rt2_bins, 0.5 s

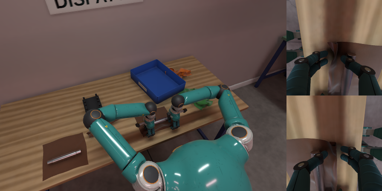R 396 -84 27, 5 -1 -100, -100 -1 -5, 31, tips 0 -25 146, 12 24 147, -12 23 146. L 404 81 26, 5 0 -100, 100 2 5, 31, tips 0 25 145, 12 -24 146, -12 -24 146. Base. Camera -138 345 977, 64 -27 -72, -38 -93 1

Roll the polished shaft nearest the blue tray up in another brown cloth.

0 128 128 122 129 127 128 191 128 128 128 128 128 128 128 128 128 128 128 122 128 128 128 192 128 128 128 128 128 128 128 128 128 128 128 128
